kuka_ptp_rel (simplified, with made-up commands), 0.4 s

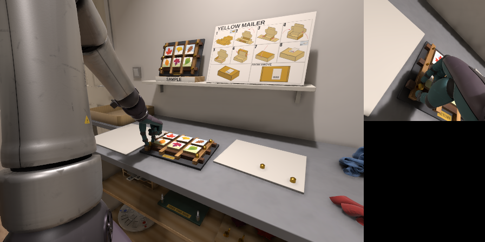R joints -57 16 -13 111 -36 27 61, 430 307 867, 0 -1 -100, 98 22 -1, 10, tips 16 29 124, 16 65 125, 7 43 67, -10 41 59, -22 41 54. Torso joints 529. Base. Camera 46 -220 1153, 71 64 -30, 67 -75 -1

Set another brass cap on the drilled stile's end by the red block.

PTP_REL {A1 2.68, A2 -4.02, A3 -2.16, A4 0.22, A5 1.10, A6 4.73, A7 0.32}
GRIP(11.0)
SET_middle({middle_x -0.2, middle_y -0.1, middle_z 2.3})
SET_ring({ring_x 0.1, ring_y -0.3, ring_z 3.1})
SET_little({little_x -0.1, little_y -0.2, little_z 1.4})
